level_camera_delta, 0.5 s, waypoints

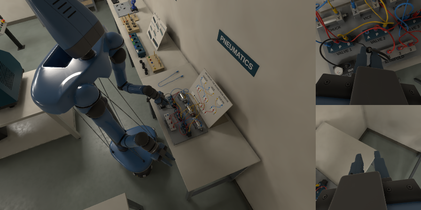R -24 997 293, 66 65 -38, -49 0 -87, 26. L -42 1158 822, 58 82 2, -13 12 -98, 12. Base. Camera 2134, -8 82 57, 100 10 0

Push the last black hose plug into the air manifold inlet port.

R500500500 L490580469486489500489 B500500500
